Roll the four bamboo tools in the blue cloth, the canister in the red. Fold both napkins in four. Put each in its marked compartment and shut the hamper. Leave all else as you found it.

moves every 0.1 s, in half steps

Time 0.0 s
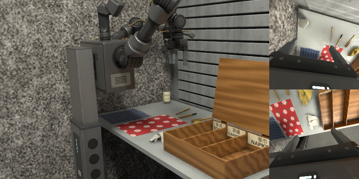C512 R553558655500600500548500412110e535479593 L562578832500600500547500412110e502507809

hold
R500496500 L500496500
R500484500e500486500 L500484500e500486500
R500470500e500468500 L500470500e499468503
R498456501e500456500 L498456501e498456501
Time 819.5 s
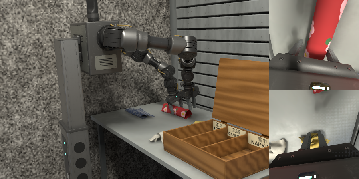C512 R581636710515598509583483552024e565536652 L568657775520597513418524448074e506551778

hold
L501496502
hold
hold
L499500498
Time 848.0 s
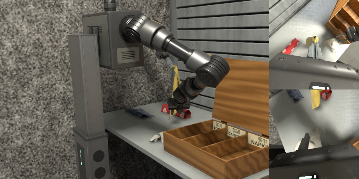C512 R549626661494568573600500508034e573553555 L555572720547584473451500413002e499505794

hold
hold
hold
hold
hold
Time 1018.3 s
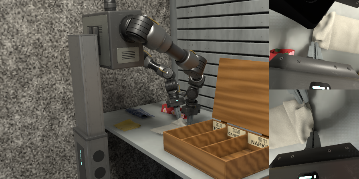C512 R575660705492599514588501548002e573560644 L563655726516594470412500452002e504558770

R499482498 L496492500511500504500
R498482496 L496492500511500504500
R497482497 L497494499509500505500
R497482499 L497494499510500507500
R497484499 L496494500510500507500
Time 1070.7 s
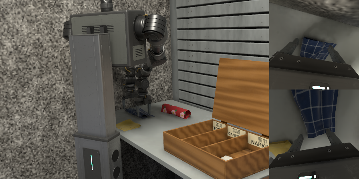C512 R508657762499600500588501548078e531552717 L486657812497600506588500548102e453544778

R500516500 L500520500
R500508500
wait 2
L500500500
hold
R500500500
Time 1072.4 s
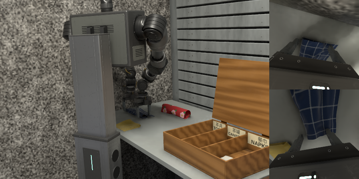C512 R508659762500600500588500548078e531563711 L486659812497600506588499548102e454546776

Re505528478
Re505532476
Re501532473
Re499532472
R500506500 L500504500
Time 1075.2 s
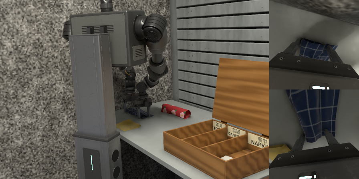C512 R508661763500600500588500548066e530571705 L486661811497600507588499548090e454549775

L495502498498500501500
R500500500500500500496 L495502498498500501496
hold
R500500500500500500496 L497502499501500502496
hold
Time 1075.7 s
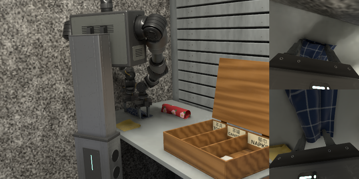C512 R508661763500600500588500548054e530571705 L485661811498600506588499548078e453549776

R500500500500500500496 L497502499501500502496
hold
R500500500500500500496 L497502499498500501496
hold
R500500500500500500496 L497502499498500501496
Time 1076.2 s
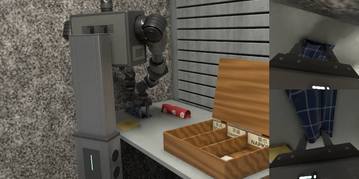C512 R508661763500600500588500548046e530571705 L485661811498600506588499548071e453549776

hold
R500502500500500500496 L497502499501500502496
hold
R500500500500500500496 L497502499500500500496
hold
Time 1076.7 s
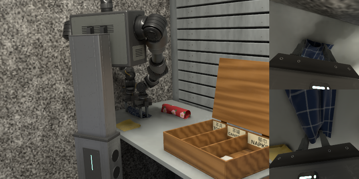C512 R508662763500600500588500548034e530571705 L485661811498600507588499547059e453548776

R500502500500500500496 L499502498498500501496
hold
R500502500500500500496 L499502498501500502496
R500500500
R500500500500500500496 L498502501500500500496
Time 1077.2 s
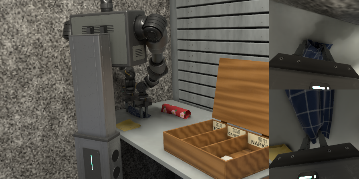C512 R508662763500600501588500548026e530571705 L485661811497600507588499547051e453548776

R500502500 L498502501498500501500
R500502500500500500496 L498502501498500501496
hold
R500500500500500500497 L499502498501500502496
hold
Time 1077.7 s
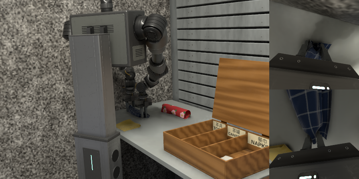C512 R508662763500600501588500548016e530571704 L485661811497600506588499547040e453549776

L497502499500500500496
hold
R500502500 L498502501500500500496
hold
R500500500 L500502500501500502496
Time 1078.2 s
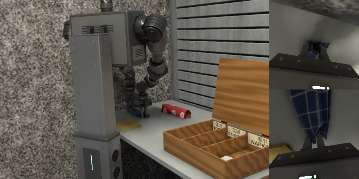C512 R508662763500600501588499548016e530571704 L485661811498600506588499547032e453548776

hold
L500502500498500501497
R500502500
hold
hold
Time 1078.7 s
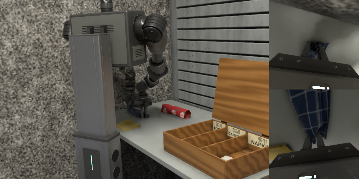C512 R508662763500600501588500548016e530571704 L485661811497600506588500547025e454549775

R500500500 L497502499
hold
hold
R500502500
L497502499
R500500500
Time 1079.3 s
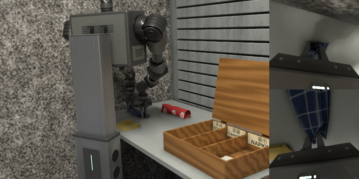C512 R508662763500600501588500548016e530571704 L485661811497600506588500547025e453548776

L497502499
hold
R500502500 L497502499
hold
L497502499
R500500500
L497502499
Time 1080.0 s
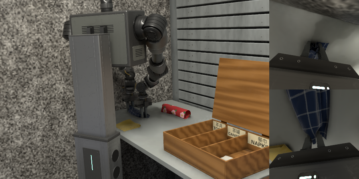C512 R508662763500600501588500548016e530571704 L485661810497600506588500547025e453548776

hold
hold
R500502500500500500496 L499502498500500500496
hold
R500500500500500500496 L499502498501500502496
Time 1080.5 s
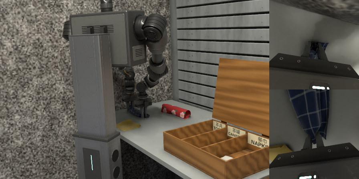C512 R508662763500600501588499548013e530571704 L485661810498600506588499547022e452548776

R500500500498500501496 L499502498501500502496
hold
R500502500500500500497 L500502500500500500496
hold
L498502501500500500496
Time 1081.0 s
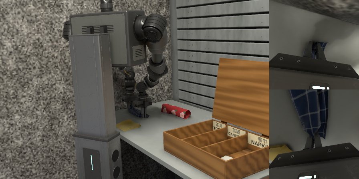C512 R508662763500600501588500548005e530571705 L485661810497600506588499547011e453548776

hold
R500502500500500500497 L500502500500500500497
hold
L500502500500500500497
hold
hold
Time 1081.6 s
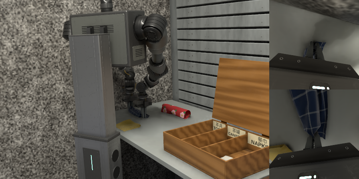C512 R508662763500600501588500548004e530571705 L485661810497600506588499547008e452548777

R502502499500500500505
hold
hold
hold
R500496500 L498498501
R500492500 L499492498
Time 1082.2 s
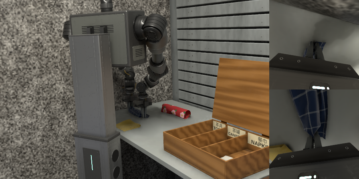C512 R508661763500600501588500548004e530571704 L484661810497600506588499547008e452548777

R500486500 L500486500
R500480500 L499480498
R500478500 L499476498
R501478502 L499478498
R501480502 L501482497
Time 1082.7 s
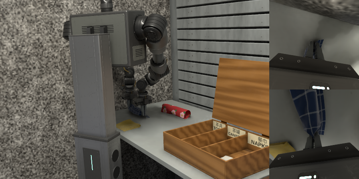C512 R508657763500600501588500548004e532571704 L484657810497600506588499547008e450543780

R501484502 L500484500
R500488500 L500486500
R498490501 L500490500
hold
hold
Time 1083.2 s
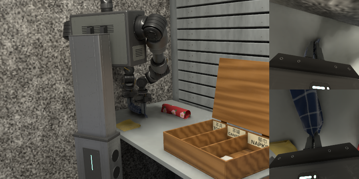C512 R508654764500600501588500548004e532571704 L484654810497600506588499547007e449540782

hold
hold
hold
hold
hold
hold
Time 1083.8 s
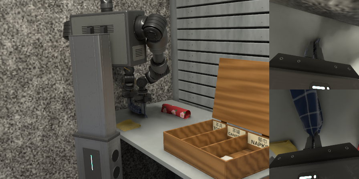C512 R508654764500600501588500548004e532571704 L484654810497600506588499547007e449540782

hold
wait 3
Re503482516
Re505468526
Re503466527
Re502470523
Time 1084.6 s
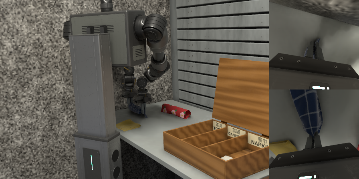C512 R508654764500600501588499548004e533566708 L484654810497600506588499547007e449540782

Re500470524
Re499470522
Re496472519
Re497474517
Re497476517
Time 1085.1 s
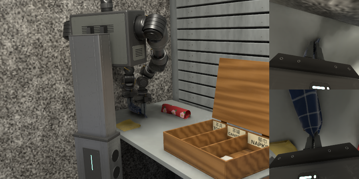C512 R508654764500600501588500548004e533559713 L484654810497600506588499547007e449540782

Re497476517
Re497476517
hold
Re499490507
hold
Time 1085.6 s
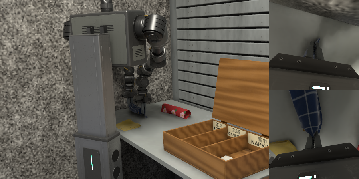C512 R508654763500600500588500548004e532554716 L484654810497600506588499547007e449540782

hold
hold
hold
R502492495500502500500 L500492496
R500484491 L503482492
R501472487500502500500 L504472489500502500500
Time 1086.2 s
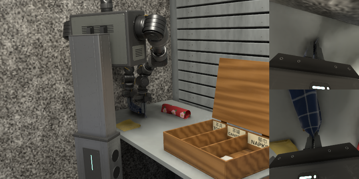C512 R508652763500600501588500547004e535554716 L485652809497600506588499547007e449538783

R503464481 L506464484
R503458477500502500500 L506456480500502500500
R503454472498504501500 L506452475500504500500
R505454467498504501500 L508454470498504501500
R508458464500504500500e549480496 L512458464498504501500
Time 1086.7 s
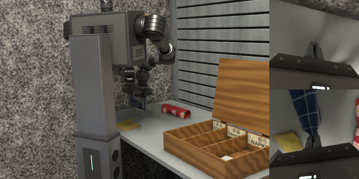C512 R509641757500600501589500545004e547551715 L487641803498600506589499545007e446528787

R507464457500504500500e547476497 L515464460500504500500
R508466455e545470498 L516466458500504500500
R508466455498504501500e541468499 L514466459500504500500
R510466454e538464501 L514464457
R510466454498504501500e537464499 L514464459500504500500
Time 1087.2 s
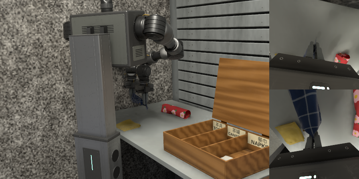C512 R511633747500600501591500542004e559543714 L490633794498600507591499542007e447521788

R508466455498504501500e531460501 L516466458
R510466454500504500500e528458503 L516466458498504501500
R510468454500504500500e525456502 L515468456499504503500
R509472452498504501500e522458501 L516470453500504500500
R508476448498506501500e521458502 L517476451500506500500
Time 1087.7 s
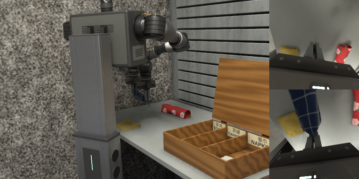C512 R514624733500600501592500539004e567533714 L495624782498600507592499539007e450515787

R509480446498506501500e516462502 L517482449500506500500
R509484446500506500500e513466501 L519484450500506500500
R509486446500506500500e513466501 L521484449500506500500
R509486446498506501500e512478497 L519486450498506501500
R508486450498506501500e513488494 L517486455498506501500
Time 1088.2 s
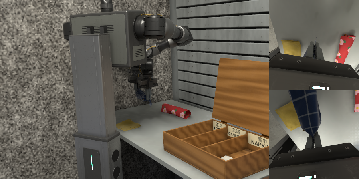C512 R516620719500600501594500533004e570524714 L499619769498600507594499533007e457512784

R507488457 L515488460500506500500
R506492469499504498500 L512492468
R504494479 L508494479500502500500
R500498489 L502498490
hold
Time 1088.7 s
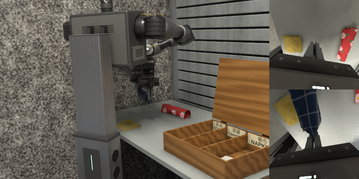C512 R517618712500600500595500531004e572523714 L502617762498600507595499531007e461512781

hold
R500500500 L500500500
hold
hold
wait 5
B500500498
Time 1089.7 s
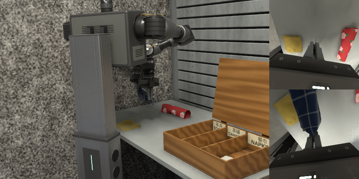C512 R517618712500600500595500531004e572523714 L502618762498600507595500531007e461512781

B500500492
B500500483
B500500474
L503498497 B500500466
R503500497 B500500459
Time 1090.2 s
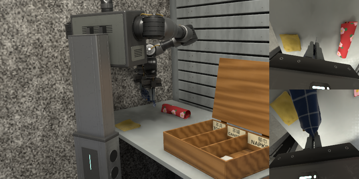C512 R521618707500600500597500524004e576523705 L510617758499600507597499524007e470512781

B500500452
L502500499 B500500446
B500500440
B500500435
B500500429
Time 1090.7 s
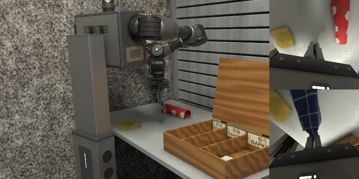C512 R531618695500600500600500506004e585524679 L529617747500600507600500505007e497512775

R501498497 B500500425
B500500422
R499498498500502500500 B500500420
R500500500 L499498498 B500500417
B500500416
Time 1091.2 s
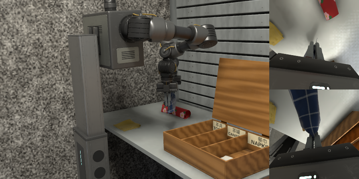C512 R541618669500600500596500473004e587523641 L555617719502600506596500473007e532512758

B500500416
B500500418
B500500420
L498500501500502500497 B500500421
B500500425
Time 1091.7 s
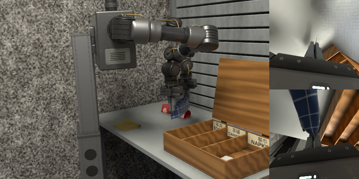C512 R542618643500600500584500445004e578523602 L571617686504600506584500445005e560512731

B500500427
L498500501500500500505 B500500432
B500500439
B500500444
B500500451
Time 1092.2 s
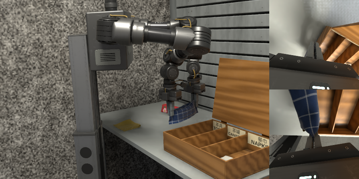C512 R538618625500600500569500427004e562523574 L576618660505600505569500427004e577512703

B500500457
R499500503 L501498502 B500500465
B500500472
B500500480
R501498502 L499500503 B500500488
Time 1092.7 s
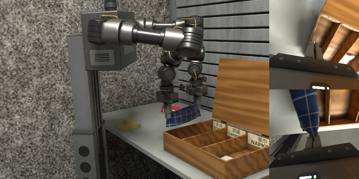C512 R533618614500600500558500419004e551524562 L576617644506600504558500418004e582512688

R502498504500498500500 L500500504500498500500
hold
hold
hold
hold
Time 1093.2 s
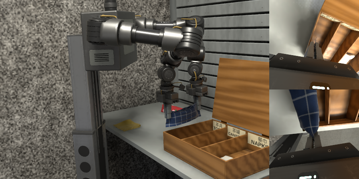C512 R533618614500600500558500418004e551523562 L576617643506600504557500418004e583512688

R504502500 L505502498
R510504502500502500500 L513504499500502500500
R517506503500506500500 L522506499500504500500
R522508505500506500500 L528508499500506500500
R527512507500506500500 L533512496500508500500
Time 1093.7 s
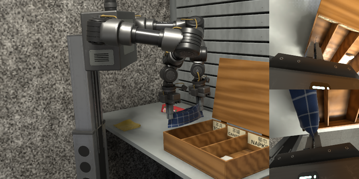C512 R535619614500600500556500417004e551524562 L579618642506600504556500417004e583512688

R530516508500508500500 L537516494500508500500
R527524507500508500500 L533524496500506500500
R522530505 L526530499499506498500
R518536505501504497500 L522536499
R516538506501504497500 L517538499500504500500
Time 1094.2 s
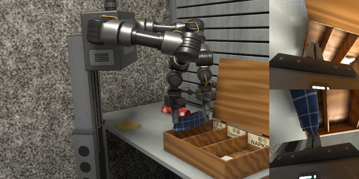C512 R542625616500600500552500414004e550529563 L587625642506600504551500414004e582517686

R513538505 L516538502500504500500
R511538504500502500500 L513538501
R506540504 L509538500
R503540503e495524509 L503540501
R501542502 L498542501
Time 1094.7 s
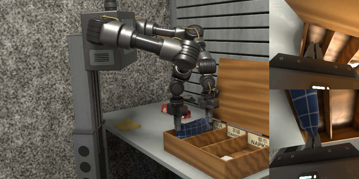C512 R545636617500600500550500413004e548536565 L591636642506600503549500413004e580525684

R500540500 L498542501
R498536501 L500536500
R498532501 L500532500
R498524501 L498524501
R500516500 L498516501
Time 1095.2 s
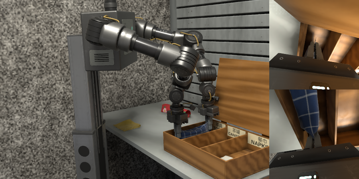C512 R545645617500600500550500413004e546543566 L590645642506600504549500413004e578532683

R500508500 L500508500
hold
hold
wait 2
R500502500 L500500500
R500504500 L500504500
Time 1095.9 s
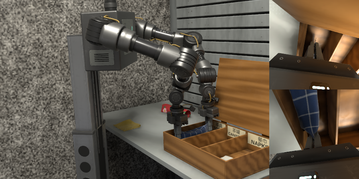C512 R545647617500600500550500413004e546544566 L590646642506600503549500413004e578533682

R500508500 L499508498
R501510497 L499510498
R503510497 L501510497
R502510495 L502510495
R504508494 L504508494
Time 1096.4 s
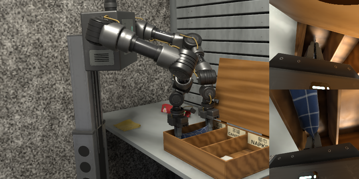C512 R545649617500600500550500413004e545545566 L591649641506600503549500413004e577535681

R503508492 L503508492
R505506491 L503508492
R503506492 L503508492
R504506494 L505506491
R504508494 L505506491
